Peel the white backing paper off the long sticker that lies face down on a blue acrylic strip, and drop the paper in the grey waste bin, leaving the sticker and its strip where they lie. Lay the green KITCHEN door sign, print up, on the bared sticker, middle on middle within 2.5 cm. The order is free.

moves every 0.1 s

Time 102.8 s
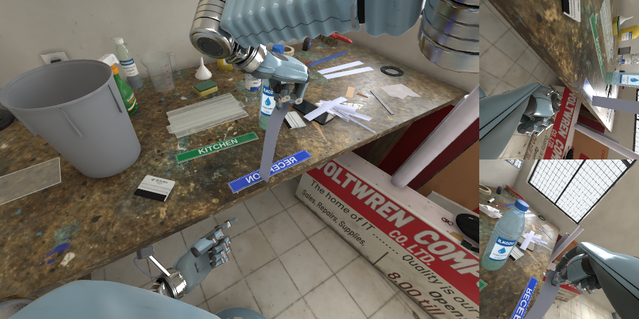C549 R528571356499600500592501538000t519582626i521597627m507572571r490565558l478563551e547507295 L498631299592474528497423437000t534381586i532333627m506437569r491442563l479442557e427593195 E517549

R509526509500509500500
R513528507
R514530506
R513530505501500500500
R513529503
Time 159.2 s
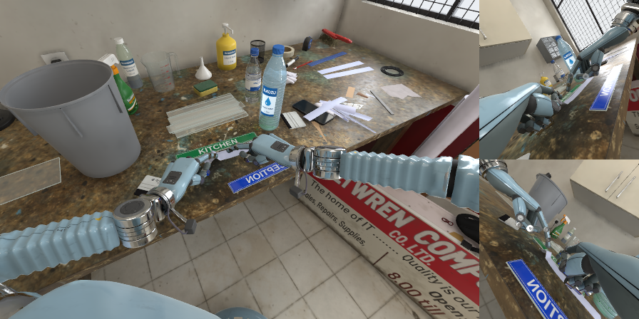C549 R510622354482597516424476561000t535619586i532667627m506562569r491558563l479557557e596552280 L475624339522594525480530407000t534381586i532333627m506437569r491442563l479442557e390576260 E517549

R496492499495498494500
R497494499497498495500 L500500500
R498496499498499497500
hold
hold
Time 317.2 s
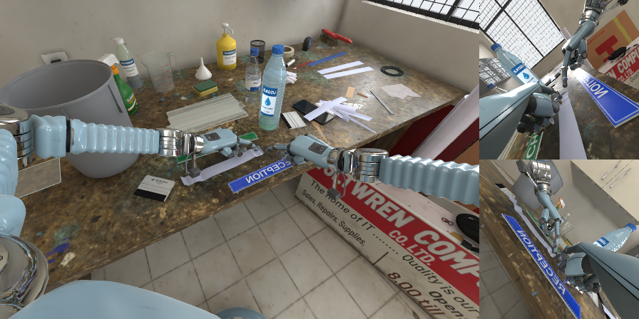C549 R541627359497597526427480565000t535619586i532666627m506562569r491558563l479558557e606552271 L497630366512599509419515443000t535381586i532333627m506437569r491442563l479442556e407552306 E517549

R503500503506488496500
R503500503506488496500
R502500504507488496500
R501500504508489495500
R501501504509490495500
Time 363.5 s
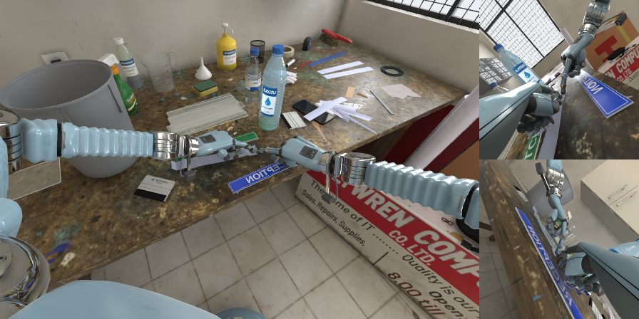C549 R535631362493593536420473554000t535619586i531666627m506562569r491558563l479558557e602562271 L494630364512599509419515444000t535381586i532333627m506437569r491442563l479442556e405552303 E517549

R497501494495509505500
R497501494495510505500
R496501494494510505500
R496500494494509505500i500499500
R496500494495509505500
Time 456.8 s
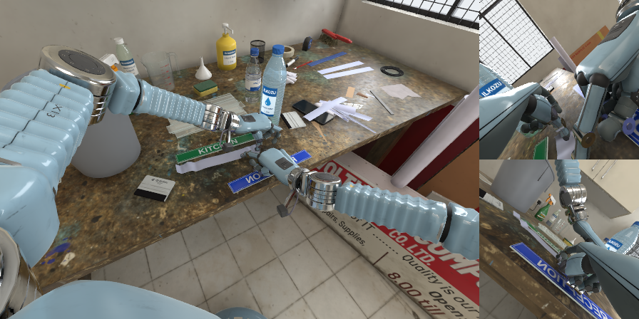C549 R517632352487597522448474581000t535619586i532667627m506562569r491558563l479558557e599571268 L524626378513599506409514460022t517443628i516380628m506430582r491437572l480440563e437542324 E517549

hold
hold
hold
L499501499t499498500
hold
L498501499
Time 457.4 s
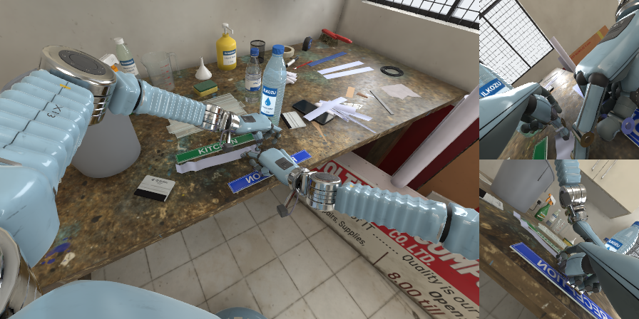C549 R517632352487597522448474581000t535619586i531667627m506562569r491558563l479558557e599571268 L524626377513599505409514460021t516442628i516380628m506430582r491437572l480440563e437542324 E517549

Ri501499501
L498501499
hold
L498500499
hold
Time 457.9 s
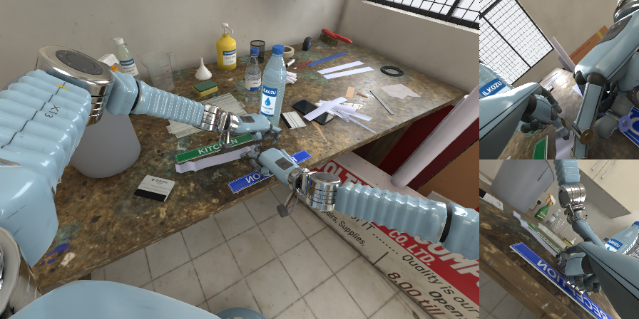C549 R517632352487597522448474581000t535619586i533667627m506562569r491558563l479558557e599571268 L523626377513599505409514460021t516442628i516380628m506430582r491437572l480440563e436542323 E517549

Ri499498500
Lt499500499
hold
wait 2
L499500499
Ri500500501
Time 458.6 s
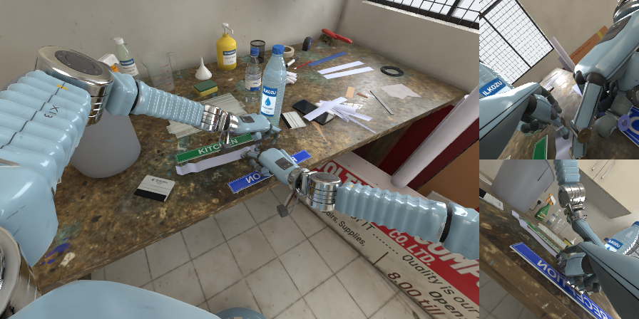C549 R517632352487597522448474581000t535619586i532666627m506562569r491558563l479558557e599571268 L523626377513599505409514460019t516441627i516380628m506430582r491437572l480440563e436542323 E517549

L499500499t499502500
L499500499
Ri499499501 L498500499t499503500
hold
L499500499t499501500
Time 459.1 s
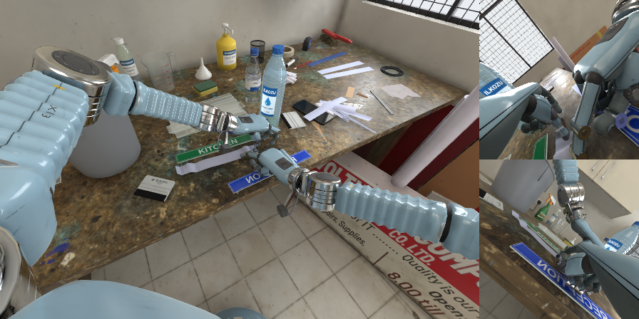C549 R517632352487597522448474581000t535619586i532667627m506562569r491558563l479558557e599571268 L522626376513599506409514460021t516443627i516380628m506430582r491437572l480440563e435542323 E517549

L499501499
hold
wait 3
Ri500498500 L501500500
L502500501
L503500502
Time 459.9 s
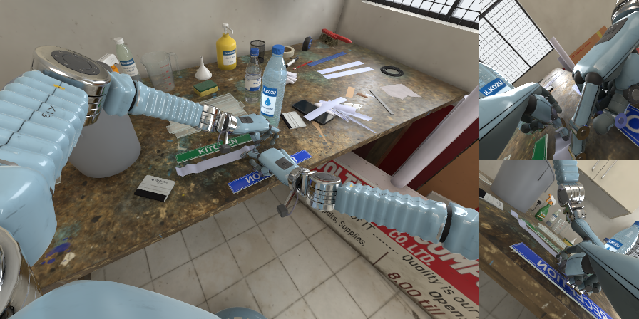C549 R517632352487597522448474581000t535619586i532666627m506562569r491558563l479558557e599571268 L522626376513599505409514460022t516443628i516380628m506430582r491437572l480440563e435542323 E517549

L503499502
L503499501
L503498501t499499500
L503497502
Ri500500501 L502495502
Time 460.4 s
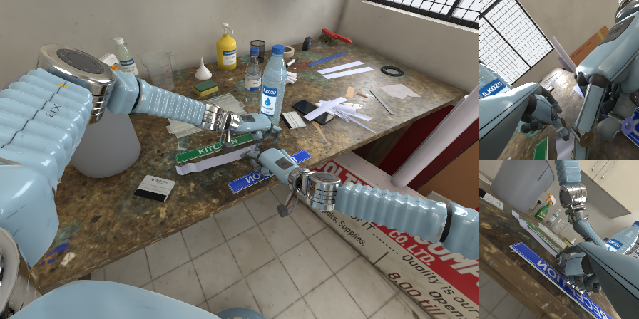C549 R518632352487597522448474581000t535619586i532666627m506562569r491558563l479558557e599571268 L523625377513599505409514460021t516443628i516380628m506430582r491437572l480440563e437542324 E517549

L502494501t500499500
L502493500
Ri500499501 L502494501
L501494501
L501492502
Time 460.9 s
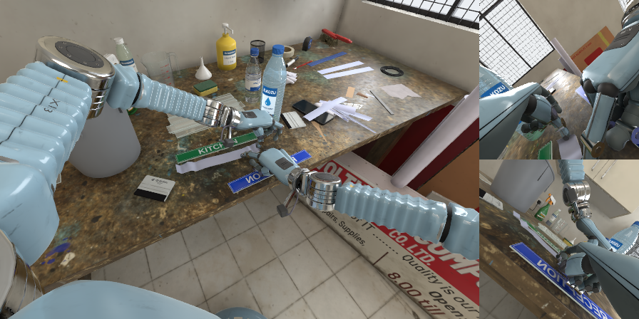C549 R518632352487597522448474581000t535619586i532667627m506562569r491558563l479558557e599571268 L524622378513599505409514460021t516443628i516380628m506430582r491437572l480440563e438539324 E517549

L500490503499500501500
L499490503498500502500
L500490503499500503500
L500490503
L500490503499500502500
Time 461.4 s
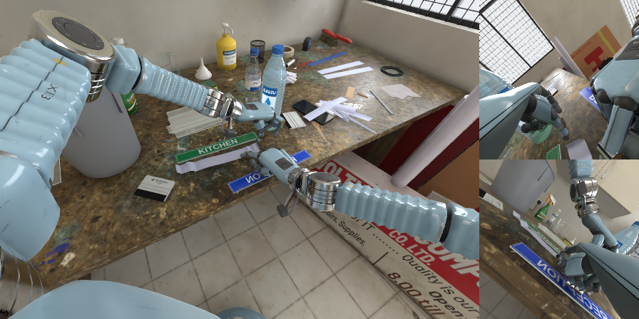C549 R517632352487597522448474581000t535619586i532667627m506562569r491558563l479558557e599571268 L524617380510599504409511460021t516443628i516380628m506430582r491437572l480440563e440532325 E517549

Ri500498501 L499494502
hold
hold
hold
R500499499i500499500
R500498499
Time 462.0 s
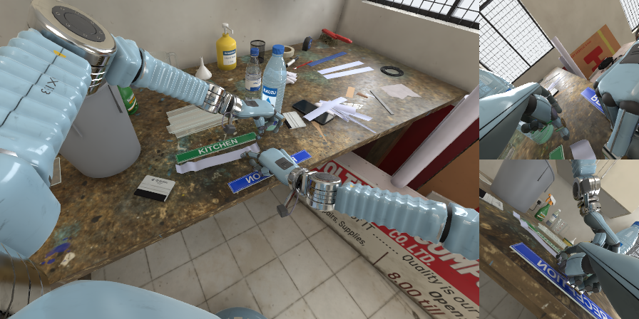C549 R517631352487597522448474581000t535619586i532666627m506562569r491558563l479558557e600571268 L524615380509600503409509460021t516443628i516380628m506430582r491437572l480440563e442529325 E517549

R500497499
R500496499i500501500
R500496499
R501497499i500501500
hold
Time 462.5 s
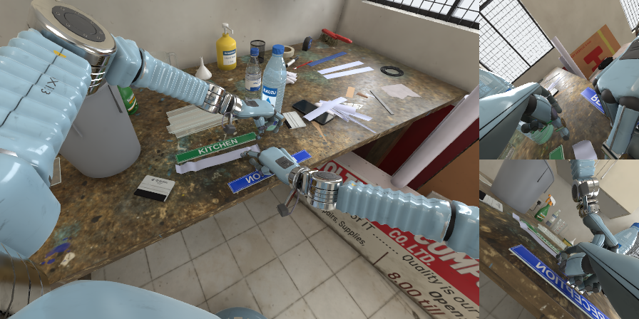C549 R518630351487597522448475581000t535619586i532667627m506562569r491558563l479558557e600570268 L524615380509600503409509460021t516443628i516380628m506430582r491437572l480440563e442529325 E517549

R500499500
hold
hold
R501498498
R503497497
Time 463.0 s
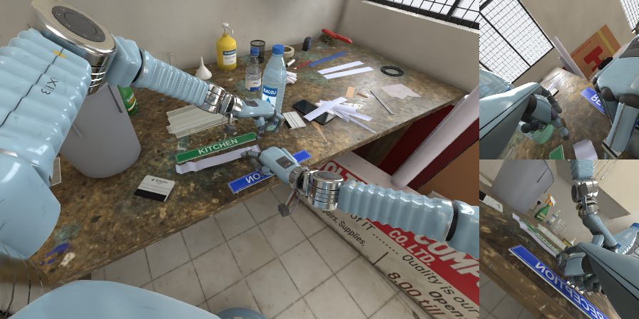C549 R518629351487597522448475581000t535619586i532667627m506562569r491558563l479558557e601569268 L524615380509600503409509460021t516443628i516380628m506430582r491437572l480440563e442529325 E517549

R504497497
R503498497
R503498497
R503498498
hold
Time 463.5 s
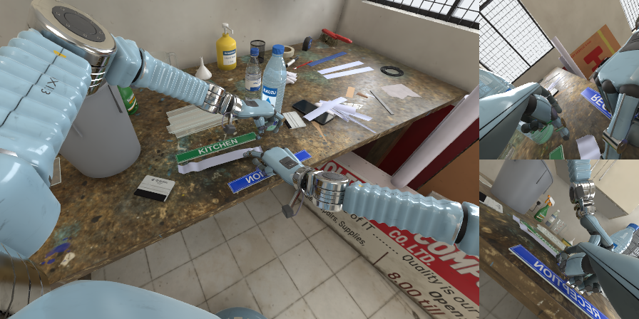C549 R520628350487597522448475581000t535619586i532667627m506562569r491558563l479558557e602568267 L524615380509600503409509460021t516443628i516380628m506430582r491437572l480440563e442529325 E517549

R500499499
hold
hold
R500500500497500499500 L490495503
R501501501495500497500 L480490506
R500501501494500496500 L476488507
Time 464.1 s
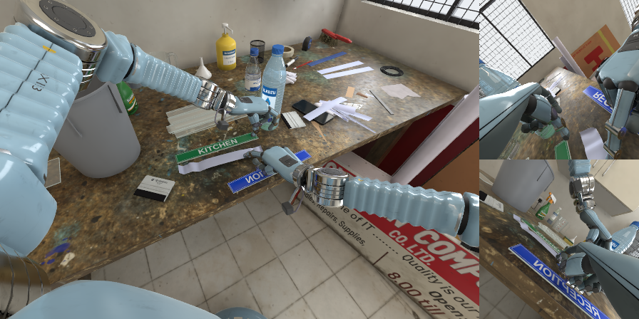C549 R520629350489598518447479582000t535619586i532667627m506562569r491558563l479558557e602565269 L520613382509600503409509460021t516443628i516380628m506430582r491437572l480440563e440527324 E517549

R500500501494500496500 L476488506
R500497501493500496500 L477488506
R499494500491501495500e491463523 L479490506
R499492501490501494500 L486494504
R498492501490501494500 L495498501
